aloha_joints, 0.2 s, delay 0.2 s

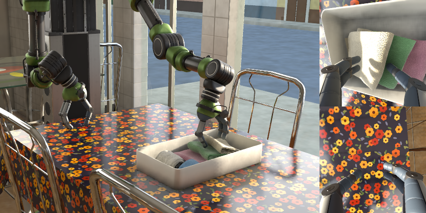R joints 11 -17 131 43 -107 91, 371 -198 878, 17 0 -98, 0 -100 0, 48, tips 0 -33 145, 12 32 146, -12 32 147. L joints -5 47 42 25 -87 94, 720 154 859, 0 25 -97, 0 -97 -25, 58, tips 0 40 145, 12 -35 147, -12 -36 147. Torso joints 625. Base. Camera 1882 -880 1391, -79 55 -26, 57 82 2
[-0.086, 0.815, 0.740, 0.442, -1.518, 1.643, 0.46, 0.000, 0.040, 0.145, 0.012, -0.035, 0.147, -0.012, -0.036, 0.147, 0.186, -0.300, 2.279, 0.753, -1.862, 1.589, 0.38, 0.000, -0.033, 0.145, 0.012, 0.032, 0.146, -0.012, 0.032, 0.147, 0.625, 0.000, 0.000, 0.000]

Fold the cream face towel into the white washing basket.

[-0.093, 0.817, 0.739, 0.442, -1.516, 1.651, 0.53, 0.000, 0.043, 0.145, 0.012, -0.041, 0.146, -0.012, -0.042, 0.147, 0.186, -0.300, 2.279, 0.753, -1.862, 1.589, 0.38, 0.000, -0.033, 0.145, 0.012, 0.032, 0.146, -0.012, 0.032, 0.147, 0.625, 0.000, 0.000, 0.000]
